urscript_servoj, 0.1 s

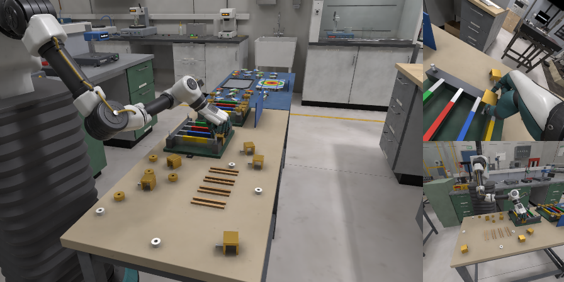R joints 1 35 93 -1 -75 84, 427 -523 918, 20 3 -98, 26 -97 2, 18, tips 15 23 124, 15 68 126, 6 45 63, -10 43 56, -22 42 50. Torso joints 459. Base. Camera -467 -1042 1381, 77 48 -43, 52 -85 -1
servoj([0.0111, 0.6048, 1.6196, -0.0191, -1.3086, 1.4716])
rq_move(207)
set_thumb([0.015, 0.023, 0.124])
set_index([0.015, 0.068, 0.126])
set_middle([0.006, 0.045, 0.063])
set_ring([-0.010, 0.043, 0.056])
set_little([-0.022, 0.042, 0.050])
set_torso([0.459])
set_base([0.000, 0.000, 0.0000])

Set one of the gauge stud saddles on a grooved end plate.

servoj([0.0096, 0.5971, 1.6097, -0.0289, -1.2965, 1.4738])
rq_move(248)
set_thumb([0.016, 0.038, 0.120])
set_index([0.017, 0.053, 0.122])
set_little([-0.021, 0.041, 0.051])
set_base([0.000, 0.000, 0.0001])
